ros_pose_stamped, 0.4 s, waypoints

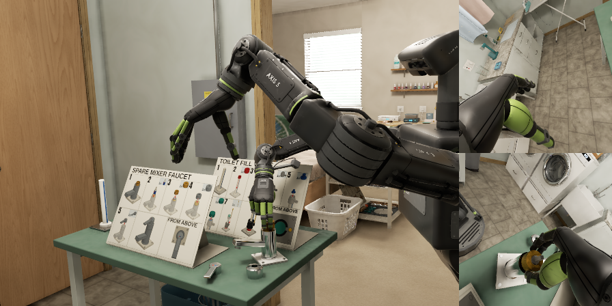R 456 -287 125, 0 0 -100, 9 100 0, 37, tips 14 21 124, 24 73 126, 6 73 126, -10 43 56, -22 42 51. L 568 162 421, 0 0 -100, -100 0 0, 96, tips 15 12 123, 21 -106 124, 4 -106 125, -13 -107 122, -28 -104 102. Base. Camera 425 1043 572, 11 -98 -16, -99 -10 -5
right_pose: {position: {x: 0.4563, y: -0.2871, z: 0.1249}, orientation: {x: -0.043, y: -0.999, z: 0.000, w: 0.001}}
right_gripper: {position: 0.0374}
right_thumb: {thumb_x: 0.0137, thumb_y: 0.0209, thumb_z: 0.1243}
right_index: {index_x: 0.0240, index_y: 0.0731, index_z: 0.1261}
right_middle: {middle_x: 0.0061, middle_y: 0.0734, middle_z: 0.1258}
right_ring: {ring_x: -0.0101, ring_y: 0.0427, ring_z: 0.0560}
right_little: {little_x: -0.0218, little_y: 0.0417, little_z: 0.0510}
left_pose: {position: {x: 0.5685, y: 0.1618, z: 0.4212}, orientation: {x: 0.707, y: -0.707, z: -0.001, w: 0.001}}
left_gripper: {position: 0.0960}
left_thumb: {thumb_x: 0.0151, thumb_y: 0.0120, thumb_z: 0.1231}
left_index: {index_x: 0.0211, index_y: -0.1056, index_z: 0.1242}
left_middle: {middle_x: 0.0040, middle_y: -0.1062, middle_z: 0.1253}
left_ring: {ring_x: -0.0125, ring_y: -0.1069, ring_z: 0.1215}
left_little: {little_x: -0.0281, little_y: -0.1044, little_z: 0.1022}
base: {forward: 0.0000, left: 0.0000, turn_left: 0.000}

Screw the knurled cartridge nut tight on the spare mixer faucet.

right_pose: {position: {x: 0.4552, y: -0.2880, z: 0.1237}, orientation: {x: 0.263, y: -0.965, z: 0.002, w: -0.001}}
right_gripper: {position: 0.0487}
right_thumb: {thumb_x: 0.0150, thumb_y: 0.0152, thumb_z: 0.1243}
right_index: {index_x: 0.0235, index_y: 0.0785, index_z: 0.1250}
right_middle: {middle_x: 0.0061, middle_y: 0.0781, middle_z: 0.1248}
right_ring: {ring_x: -0.0101, ring_y: 0.0406, ring_z: 0.0637}
right_little: {little_x: -0.0208, little_y: 0.0390, little_z: 0.0578}
left_pose: {position: {x: 0.5684, y: 0.1613, z: 0.4212}, orientation: {x: 0.707, y: -0.707, z: -0.001, w: 0.000}}
base: {forward: 0.0000, left: 0.0001, turn_left: 0.000}
